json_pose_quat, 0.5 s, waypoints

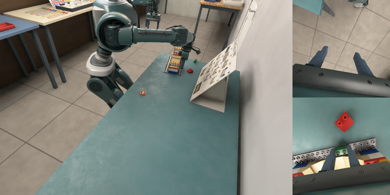R 484 41 29, -3 1 -100, -28 -96 0, 30. L 271 418 152, 0 1 -100, -96 28 0, 71. Base. Camera 171 -1013 632, 5 75 -66, 100 -1 5
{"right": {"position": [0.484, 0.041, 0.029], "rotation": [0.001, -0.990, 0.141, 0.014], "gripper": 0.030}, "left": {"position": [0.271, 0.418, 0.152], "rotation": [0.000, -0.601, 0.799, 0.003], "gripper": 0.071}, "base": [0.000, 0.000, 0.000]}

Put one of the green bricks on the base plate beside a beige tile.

{"right": {"position": [0.484, 0.041, 0.031], "rotation": [0.008, -0.990, 0.140, 0.015], "gripper": 0.021}, "left": {"position": [0.272, 0.418, 0.152]}}
